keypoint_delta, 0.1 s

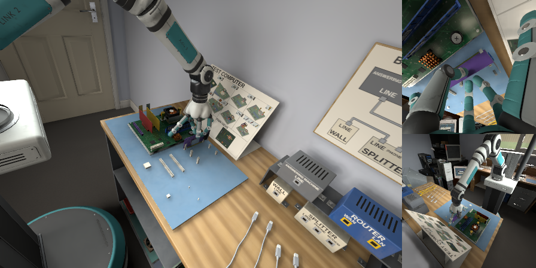R 70 499 623, 10 99 -13, 61 -17 -77, 16, tips 0 -16 146, 113 -36 129, 10 12 147, -9 13 147, -112 -36 130. Base. Camera 581, 11 62 77, 99 -17 0

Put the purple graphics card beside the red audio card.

R500508500503499496498501503t500500500i500500500m500500500r500500500l500500500 B500500500
